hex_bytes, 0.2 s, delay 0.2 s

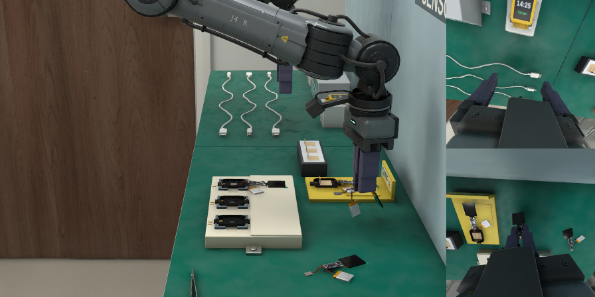R 228 454 1049, 0 100 0, 19 0 -98, 12. L 135 412 1535, 0 100 0, -3 0 -100, 94. Base. Camera 521, 0 35 94, 100 1 0

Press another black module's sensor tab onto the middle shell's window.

5B47E87DC7FD7F18E0ECE800800800800800800000800800800
